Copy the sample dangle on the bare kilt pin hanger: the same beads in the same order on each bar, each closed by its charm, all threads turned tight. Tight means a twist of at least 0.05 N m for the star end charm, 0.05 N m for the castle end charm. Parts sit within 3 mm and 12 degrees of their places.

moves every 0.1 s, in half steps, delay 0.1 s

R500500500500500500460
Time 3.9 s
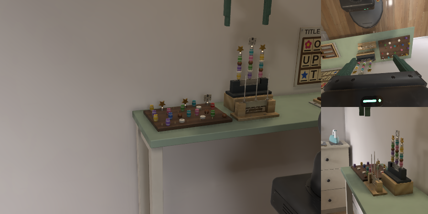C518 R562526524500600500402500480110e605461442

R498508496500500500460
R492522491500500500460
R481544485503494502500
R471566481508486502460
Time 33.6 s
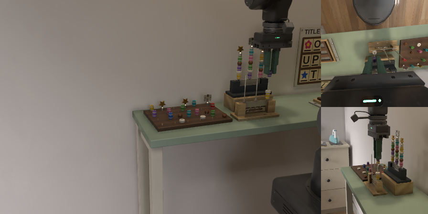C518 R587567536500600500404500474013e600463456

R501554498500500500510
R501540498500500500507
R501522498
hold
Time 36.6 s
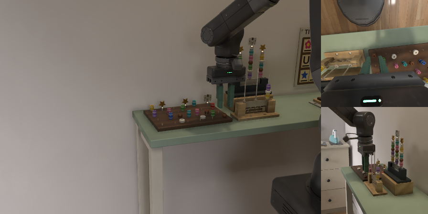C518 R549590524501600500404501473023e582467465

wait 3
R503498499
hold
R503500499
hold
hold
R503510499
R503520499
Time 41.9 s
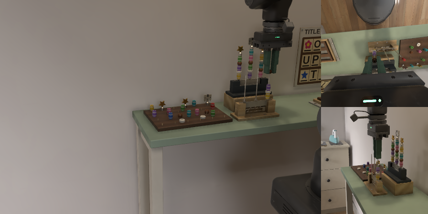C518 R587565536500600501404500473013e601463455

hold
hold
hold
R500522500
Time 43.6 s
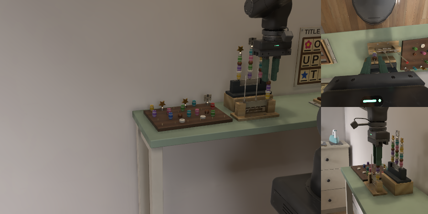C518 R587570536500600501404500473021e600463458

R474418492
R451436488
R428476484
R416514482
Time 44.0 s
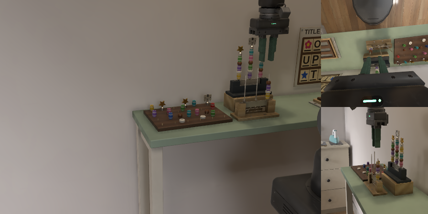C518 R581553535500600501404500474021e602462450

R416540482
R422552483
R427562483
R431566484
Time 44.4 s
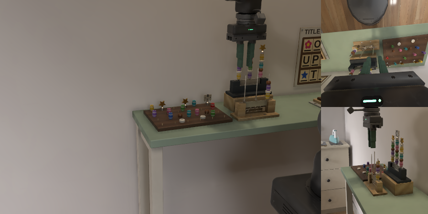C518 R563560531501600501404501473021e597463454

R435570486499500502500
R439572486
R445572487
R454566488
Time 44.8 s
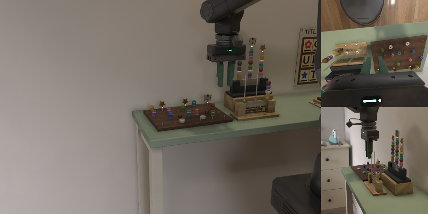C518 R548575528501600500404501474021e587465462

R470552492
R486532497
R497514498
hold
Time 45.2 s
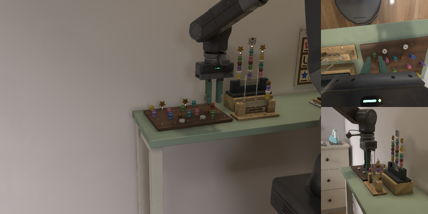C518 R540587526500600500404500474021e578469467

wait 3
R503500499
hold
R503498499
hold
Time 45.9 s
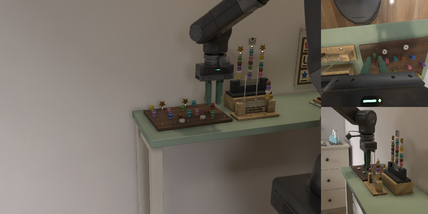C518 R541588526500600500404500474021e578469467

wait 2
R503510499
R502522501
R502530501
R503532499
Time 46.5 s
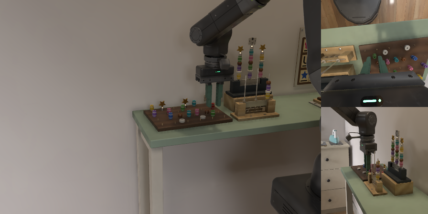C518 R541590526500600500404500474021e577469468

R503522499
R500510500500500500488
R501504498
hold
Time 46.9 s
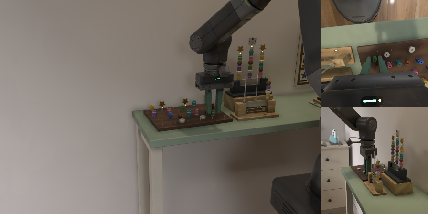C518 R541595527500600500404500474021e575471471

hold
hold
hold
hold
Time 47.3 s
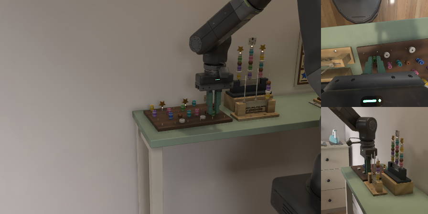C518 R541595526500600500404500474012e575471471

hold
R503482499
R503460499
R511432501
R523412504
R542410508
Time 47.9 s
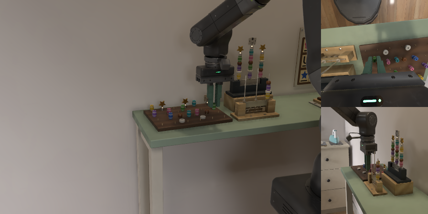C518 R541587527500600500404500473012e579468467

R558418512
R568426514
R574430515
R579438515
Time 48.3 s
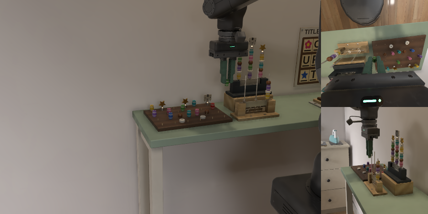C518 R555567530500600500404500474012e594463457

R585446516
R590456519
R592468520
R584498518
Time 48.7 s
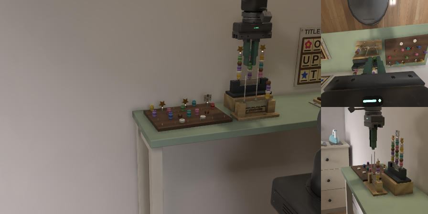C518 R571556533500600500404500474012e600462452

R573526514
R543536509
R517530503
R503518499
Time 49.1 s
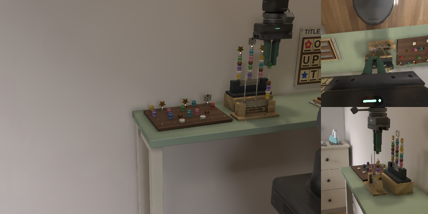C518 R587560536500600500404500474012e601462454

hold
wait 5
R500500500
hold
hold
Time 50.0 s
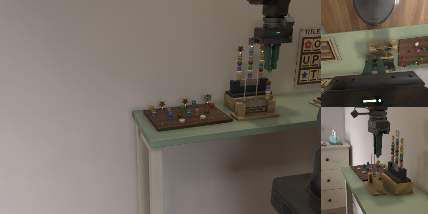C518 R587562536500600500404500474012e601462455

hold
R501502498
R499504497
R499506497
R500508500
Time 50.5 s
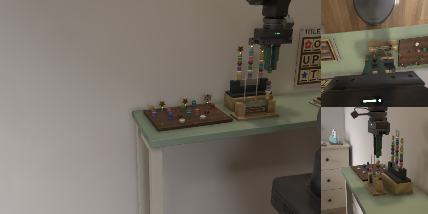C518 R587563536500600500404500474012e601462455

R500508500
R501504498
R501500498
hold
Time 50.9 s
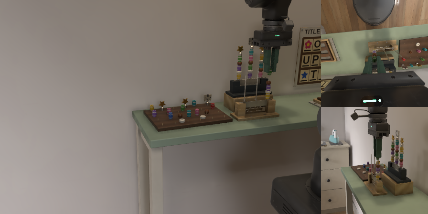C518 R587564536500600500404500474012e601463455

hold
R501512498
R501526498500500500510
R500524500500500500508
R500514500
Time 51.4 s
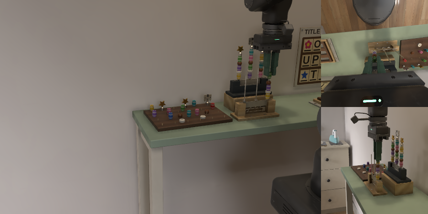C518 R587568536500600500404500474014e600463457

R501506498
hold
hold
hold
hold
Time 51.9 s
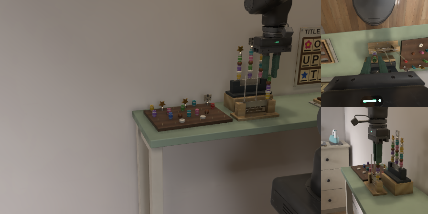C518 R587569536500600500404500474020e600463458

hold
R500480500
R497460498
R484440496
R464430495
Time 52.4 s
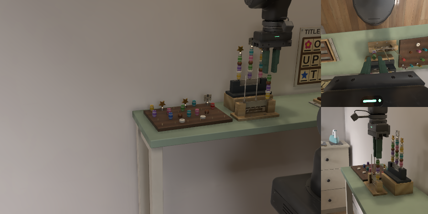C518 R586563536500600500404500474020e600463456

R433456492
R408492491
R398514490
R398524490
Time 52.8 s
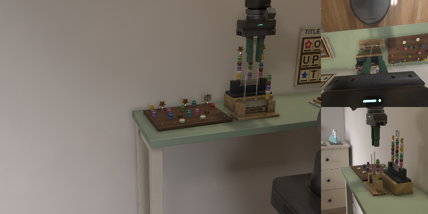C518 R570556534501600500404501474020e599462453

R398530490
R398534490
R400534489
R403536488
